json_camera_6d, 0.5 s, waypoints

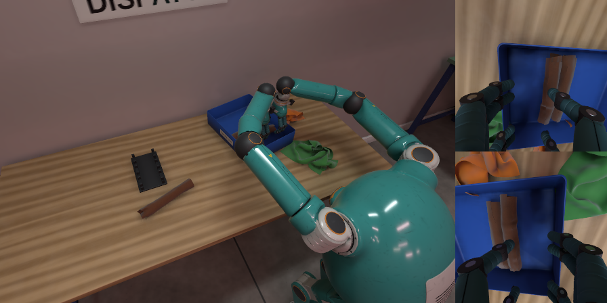R 212 -122 1296, -7 60 80, 56 69 -47, 53, tips 0 -36 145, 12 34 147, -12 35 146. L 129 -84 1253, -8 61 79, -56 -68 47, 53, tips 0 36 145, 12 -35 147, -12 -35 147. Base. Camera 977, 1 -69 -72
{"right": {"position": [0.212, -0.122, 1.296], "rotation": [0.826, -0.410, 0.387, 0.559, 0.685, -0.466], "gripper": 0.053, "thumb": [0.000, -0.036, 0.145], "index": [0.012, 0.034, 0.147], "middle": [-0.012, 0.035, 0.146]}, "left": {"position": [0.129, -0.084, 1.253], "rotation": [-0.822, 0.407, -0.398, -0.564, -0.681, 0.468], "gripper": 0.053, "thumb": [0.000, 0.036, 0.145], "index": [0.012, -0.035, 0.147], "middle": [-0.012, -0.035, 0.147]}, "base": [0.000, 0.000, 0.000]}

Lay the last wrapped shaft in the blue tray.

{"right": {"position": [0.223, -0.112, 1.285], "rotation": [0.825, -0.406, 0.392, 0.561, 0.666, -0.492], "gripper": 0.053, "thumb": [0.000, -0.035, 0.145], "index": [0.012, 0.035, 0.147], "middle": [-0.012, 0.035, 0.146]}, "left": {"position": [0.139, -0.073, 1.242], "rotation": [-0.821, 0.409, -0.398, -0.568, -0.661, 0.491], "gripper": 0.054, "thumb": [0.000, 0.036, 0.145], "index": [0.012, -0.034, 0.147], "middle": [-0.012, -0.035, 0.147]}, "base": [0.001, 0.000, 0.001]}
